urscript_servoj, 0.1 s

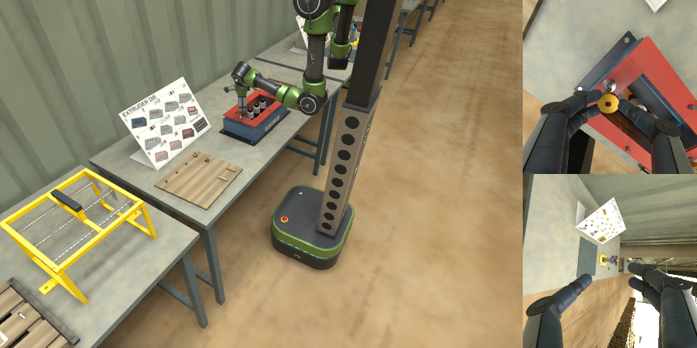R joints 68 -5 135 0 -100 0, 262 -664 1245, 35 -87 -34, 13 -32 94, 50, tips 0 -34 145, 12 33 147, -12 33 146. L joints -1 -12 114 31 -78 127, 426 159 1013, 0 1 -100, 59 -81 -1, 21, tips 0 19 144, 12 -19 146, -12 -19 146. Torso joints 833. Base. Camera -313 1323 1846, 34 -64 -68, -88 -48 1
servoj([1.1819, -0.0845, 2.3528, -0.0025, -1.7463, 0.0017]) # right
rq_move(153) # right
set_thumb([0.000, -0.034, 0.145]) # right
set_index([0.012, 0.033, 0.147]) # right
set_middle([-0.012, 0.033, 0.146]) # right
servoj([-0.0167, -0.2033, 1.9906, 0.5476, -1.3565, 2.2175]) # left
rq_move(212) # left
set_thumb([0.000, 0.019, 0.144]) # left
set_index([0.012, -0.019, 0.146]) # left
set_middle([-0.012, -0.019, 0.146]) # left
set_torso([0.833])
set_base([0.000, 0.000, 0.0000])

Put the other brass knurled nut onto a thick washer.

rq_move(152) # right
set_middle([-0.012, 0.033, 0.147]) # right
servoj([-0.0097, -0.2035, 1.9740, 0.5563, -1.3362, 2.1971]) # left
rq_move(243) # left
set_thumb([0.000, 0.010, 0.142]) # left
set_index([0.012, -0.010, 0.143]) # left
set_middle([-0.012, -0.011, 0.144]) # left
set_base([0.000, 0.000, 0.0002])
